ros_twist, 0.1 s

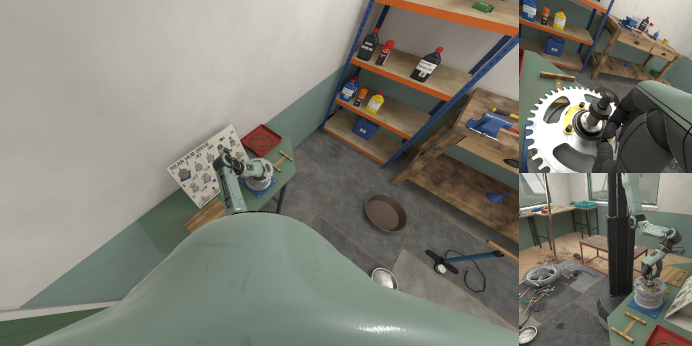R 618 -8 141, 16 -6 -99, 10 -99 8, 0, tips 22 42 128, 25 69 131, 8 52 88, -13 49 78. Base. Head -3 58. Camera 98 -5 992, 53 -3 -85, -5 -100 0

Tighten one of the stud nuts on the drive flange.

twist: {linear: {x: -0.005, y: 0.002, z: 0.000}, angular: {x: 0.01, y: 0.05, z: -1.48}}
gripper: {position: 0.000}
thumb: {thumb_x: -0.001, thumb_y: 0.012, thumb_z: -0.001}
index: {index_x: 0.002, index_y: -0.010, index_z: -0.010}
middle: {middle_x: 0.000, middle_y: 0.001, middle_z: -0.015}
ring: {ring_x: 0.000, ring_y: 0.000, ring_z: 0.000}
cmd_vel: {linear: {x: 0.000, y: 0.000}, angular: {z: 0.00}}
head: {pan: 0.00, tilt: 0.00}
